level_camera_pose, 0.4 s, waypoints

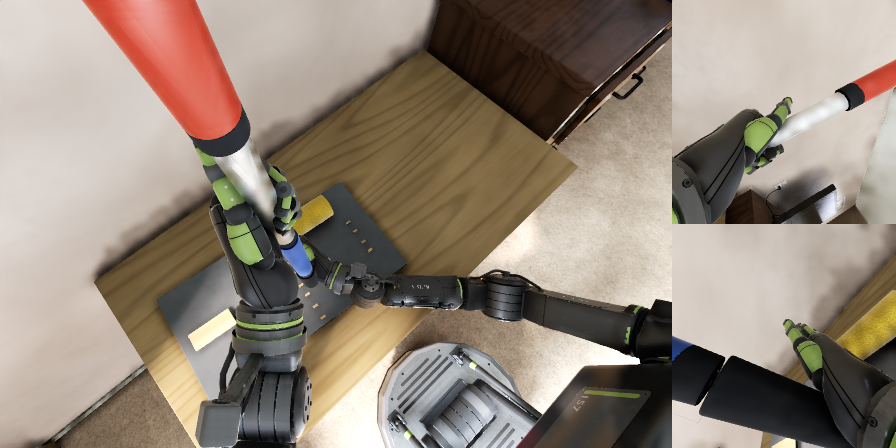R -150 720 214, -97 -7 -24, -24 1 97, 29, tips 56 104 74, 27 143 97, 4 153 102, -18 145 97, -40 120 89. L -29 257 172, 60 -38 71, 79 12 -61, 0, tips 64 -96 79, 21 -31 69, 5 -30 58, -12 -30 51, -28 -39 66. Base. Camera 1668, 0 92 38, 100 0 0
R462680304403493476476501597029t500500500i500500500m500500500r500500500l500500500 L493564293560462571579512439000t500500500i500500500m500500500r500500500l500500500 B500500500

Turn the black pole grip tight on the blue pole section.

R475678309403493477477502597029t499500500i500499501l501500499 L494563294558457569579508439000t500501500i501498494m500496498r500498498l500499497
